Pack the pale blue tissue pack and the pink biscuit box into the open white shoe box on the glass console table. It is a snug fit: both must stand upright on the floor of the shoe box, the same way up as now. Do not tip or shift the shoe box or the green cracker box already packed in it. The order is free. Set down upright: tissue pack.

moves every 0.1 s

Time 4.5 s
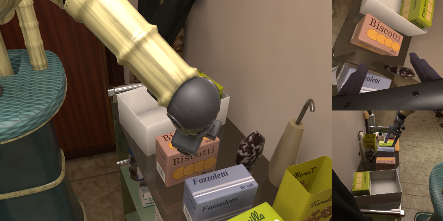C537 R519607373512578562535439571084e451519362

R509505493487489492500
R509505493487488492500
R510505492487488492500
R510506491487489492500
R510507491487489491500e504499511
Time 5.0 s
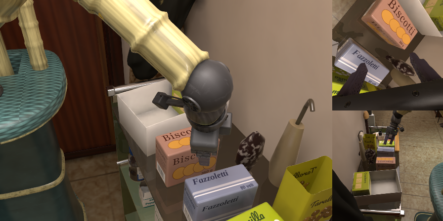C537 R524610369513588545509454588084e453519366

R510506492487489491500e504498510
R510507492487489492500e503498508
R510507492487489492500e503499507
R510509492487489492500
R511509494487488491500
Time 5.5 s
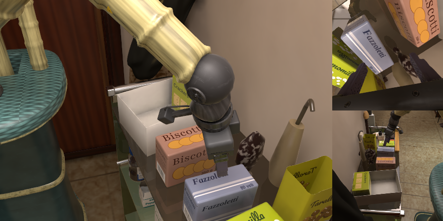C537 R530614364521594526483477596084e454518370

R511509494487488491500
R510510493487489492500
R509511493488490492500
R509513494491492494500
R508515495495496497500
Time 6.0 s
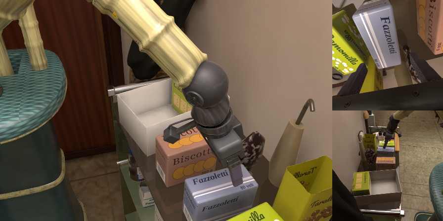C537 R535621361530595512464499593084e456520372

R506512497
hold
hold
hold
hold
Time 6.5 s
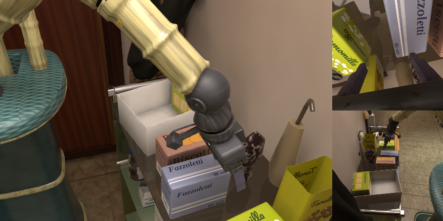C537 R536623360530595512464500593084e458522372

hold
R490500507500499500497
R479500514
R472499518
R472502517
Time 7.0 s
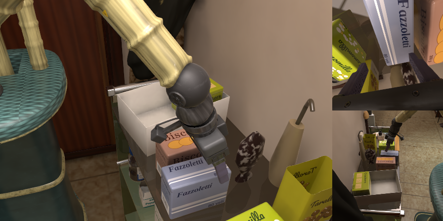C537 R527623366531594512463500593081e454517373

R479509514
R487514509
R494519504
R498522501
R500521500
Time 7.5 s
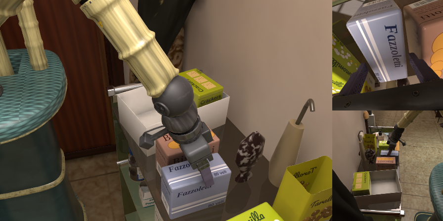C537 R522632369530595512463500593081e454517372

R499518500
R499510500
R499504500
hold
hold
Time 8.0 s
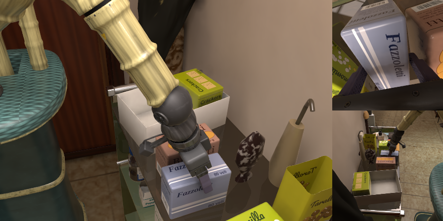C537 R522636369530595512463500593081e456520370

R500499500500500500496
hold
hold
R500500500500500500496
hold
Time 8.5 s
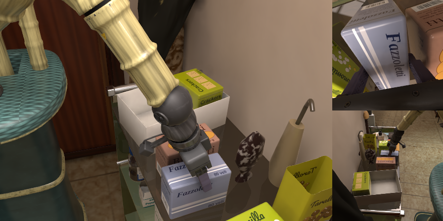C537 R522636369530595512463500593073e455520370

R500500500500500500496
hold
R500499500500500500496
hold
R500499500500500500496
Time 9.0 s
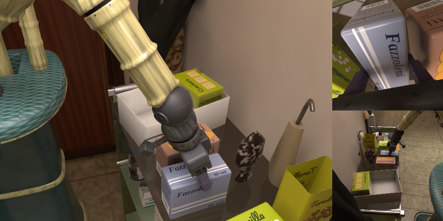C537 R522636369530595512463500593069e456520370

R500498500
R500490501
R500478501
R499466500
R499457500e484476514
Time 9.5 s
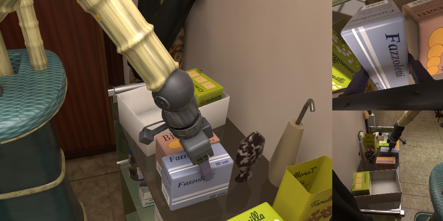C537 R522626369530595512463500593069e452515372

R500451500e481474517
R500447501e480475515
R499447504500499500500e479477514
R498450508500498499500
R494461521500498500500
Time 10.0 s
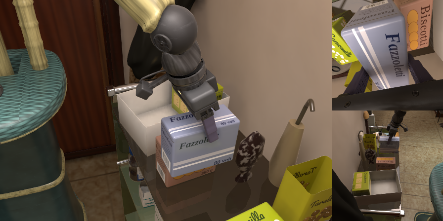C537 R522599372531594513461500592069e441502380

R489472536500497500500
R486485546500496500500
R485494549500496500500
R486499550500495500500
R486500552500495500500
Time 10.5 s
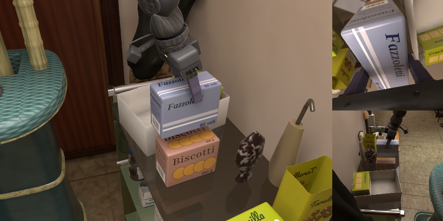C537 R514594396529594515455500589069e433494391

R485499552500495500500
R485499552500495500500
R485500551501495501500
R485502550500496501500e494497523
R486510545500496500500e499500523
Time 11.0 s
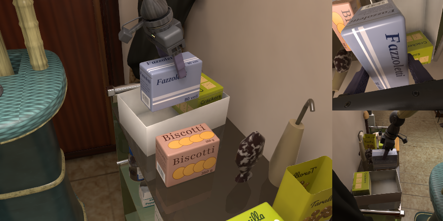C537 R505595423527595517447500585069e428491402

R489518539500496500500
R493521524
R497519511
R498511503
hold
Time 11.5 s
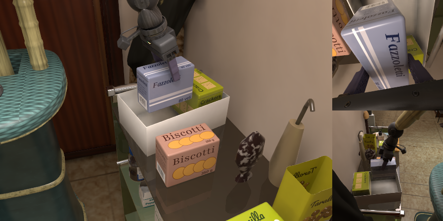C537 R502603432527595518445500584069e432494408

hold
hold
hold
R500510499
R500522499
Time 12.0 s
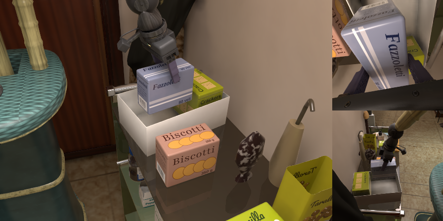C537 R502606432527595518445500584069e433494408

R500532499
R500535500
R499535500
R499532500
R499526501
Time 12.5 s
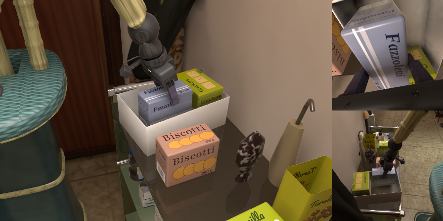C537 R502624432527595518445500584069e445503407

R500521500
R500518500
R499517500
R499516500
R500515500
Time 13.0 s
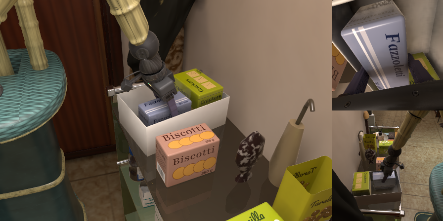C537 R502634432527595518445500584069e452509406

R500509500
hold
hold
R500499500
hold
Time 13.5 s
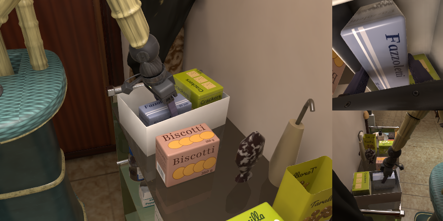C537 R503635432527595518445500584069e453511406

hold
hold
R500500500500500500515
hold
hold
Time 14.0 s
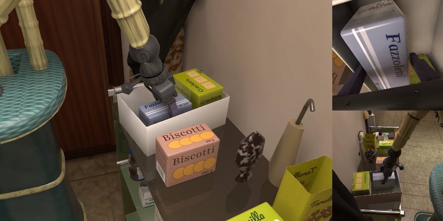C537 R503635432527595518445500584084e453511406

hold
R499496500
R499487500
R499477500
R499467500
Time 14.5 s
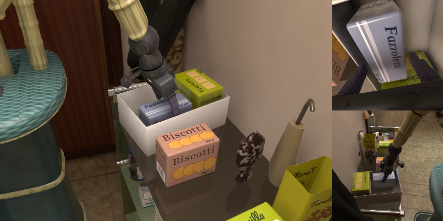C537 R502629432527595518445500584084e450507406

R501460497
R505456488500502500500
R510460475500503500500
R515472461500504500500
R519487452500505501500
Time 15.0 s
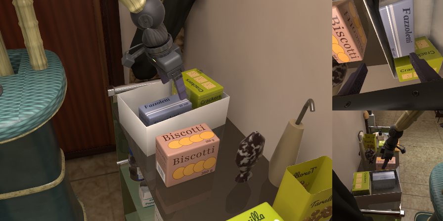C537 R508610419528595517449500586084e438497401

R520501449500505501500
R520512451499505500500
R518521455499504500500
R514526464500503500500
R509525477500502500500
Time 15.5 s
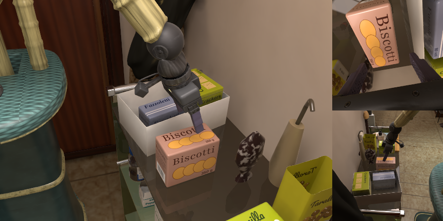C537 R517619397528595514456500590084e446505388

R504518487
R501508496
R500502499500501500500
hold
hold
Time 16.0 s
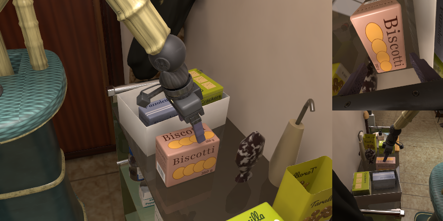C537 R518622395528595514457500590084e449508385

R500509500500500500510
R500518500
R500522500
R499521500
R499519500
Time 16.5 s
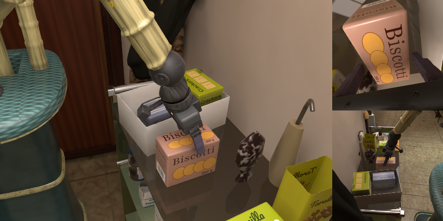C537 R518632395528595514457500590094e454513384

R500516500
R500510500
hold
hold
hold
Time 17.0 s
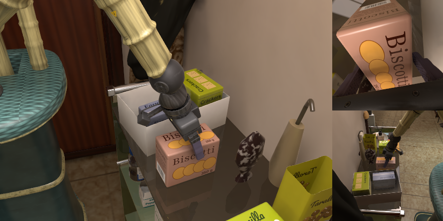C537 R518635395528595514457500590094e456516383

R500500500500500500496
hold
R500499500500500500496
hold
R500500500500500500496
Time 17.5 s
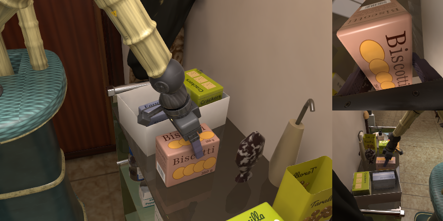C537 R518635395528595514457500590082e456516383

hold
R500500500500500500496
hold
R500499500500500500496
hold
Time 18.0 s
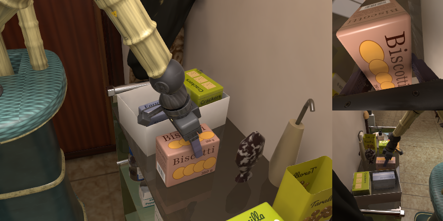C537 R518635395528595514457500590079e456516383

R500497500500500500496
R500488500
R500477500e489485510
R499463501e482477513
R499452502e476474512
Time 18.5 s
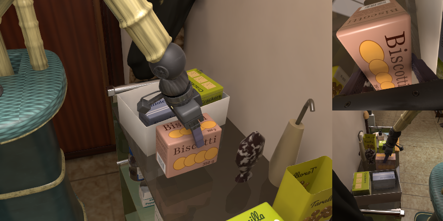C537 R518624395528595514456499590079e452510386

R500446501e473473511
R499445501e473475510
R498446504
R494450512500499500500
R487463527500497500500
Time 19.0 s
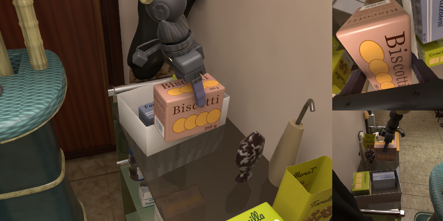C537 R516596399528595514456500590079e437497391

R481478540500497500500
R478490548500497500500
R477496551500496500500
R476499552500496500500
R476500552500496500500
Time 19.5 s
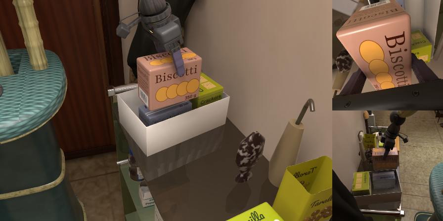C537 R504592424527595516450500587079e426490402

R476500552500497500500
R477502550500497500500
R478510546501497500500
R481518539501497500500
R488522524
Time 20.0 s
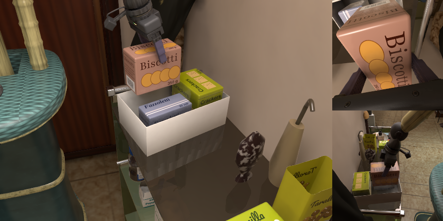C537 R492598448527595517445500584079e423490412

R495520511500499501500
R499512503
R499504500
hold
hold
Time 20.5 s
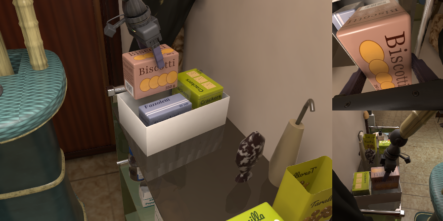C537 R491602449526595517445500583079e426491414

R501509500
R501520500
R501530500
R500534500
R499535501
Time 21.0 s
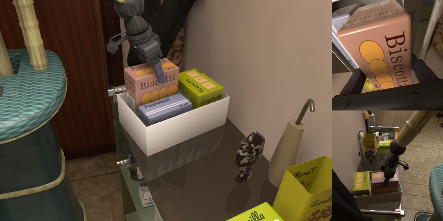C537 R491616449526595517445499584079e434496417

R500532500
R501525496
R503516494
R505508492
R506502490
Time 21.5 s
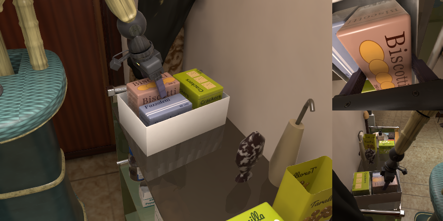C537 R493626447526595518445499583079e443503417

R506500490
R504500493
R500500499
R497501504
R495502507
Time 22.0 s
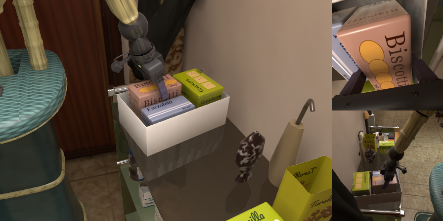C537 R494627445526595518445499583079e444503416

R494503508
R496506506
R498509504
R499511502
R499511500
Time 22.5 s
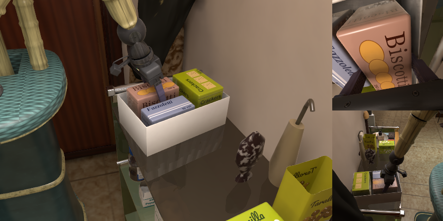C537 R492631448526595518445499584079e445506419

R499511500
R500509500
R500506500
hold
hold
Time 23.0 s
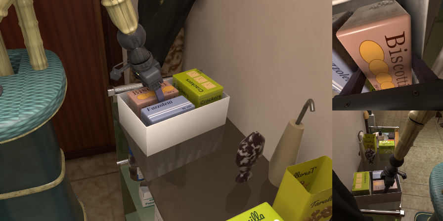C537 R492634448526595518445500584079e448508420

R500499500
hold
hold
hold
R500500500500500500510
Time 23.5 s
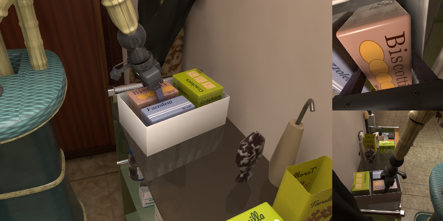C537 R492634448526595518445499584080e448508420

R500500500500500500506
hold
hold
R500497500
R500490500
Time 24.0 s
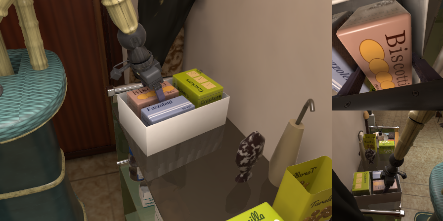C537 R492634448526595518445499584085e448508420

R499482500
R499475500
R499469500
R498462499
R495457498
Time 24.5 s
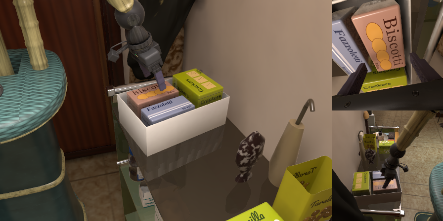C537 R492617447526595518445500583085e438499417

R490456496
R486458494
R482462493
R481468493
R486477494
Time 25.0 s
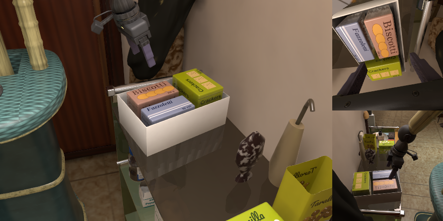C537 R483597444526595518445500583085e419488410

R492486496
R496494499
hold
R499500501
hold
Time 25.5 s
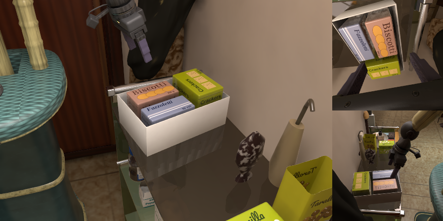C537 R482595444526595517445500583085e415486409

R501500498
hold
hold
hold
hold
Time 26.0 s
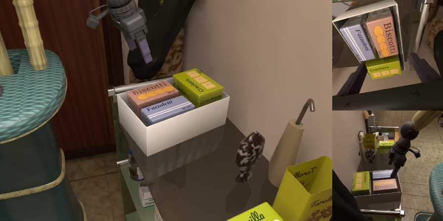C537 R482595443526595517445500584085e415486409

hold
hold
hold
hold
hold
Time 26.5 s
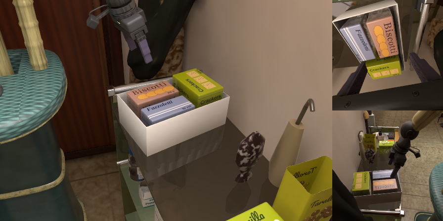C537 R482595443526595517445500584085e415486408

hold
